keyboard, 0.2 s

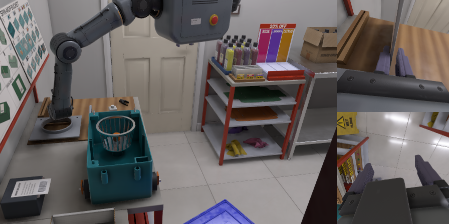R 130 536 1953, 0 100 0, 85 0 52, 94. L -518 731 1354, -18 40 90, 98 -1 20, 18. Base. Camera 795, 2 48 88, 100 -4 0

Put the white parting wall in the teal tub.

L> r12 k5 l1
